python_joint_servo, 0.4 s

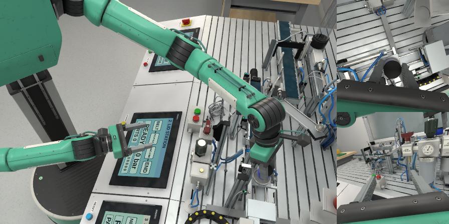R joints 18 3 -60 93 -120 18 -41, 453 264 213, 29 95 -8, 96 -29 -1, 79. L joints 59 38 -37 58 48 -81 -158, 798 481 278, 35 4 -94, 29 -95 7, 39. Torso joints 807. Camera 944 33 1017, -52 35 -78, 56 83 0
right.servo_j([0.321, 0.057, -1.044, 1.622, -2.098, 0.316, -0.721])
right.gripper.move(0.079)
left.servo_j([1.029, 0.660, -0.651, 1.013, 0.833, -1.414, -2.751])
left.gripper.move(0.039)
torso.move(0.807)

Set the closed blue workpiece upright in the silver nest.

right.servo_j([0.322, 0.057, -1.044, 1.621, -2.097, 0.315, -0.722])
left.servo_j([1.012, 0.652, -0.653, 0.996, 0.829, -1.383, -2.756])
left.gripper.move(0.001)
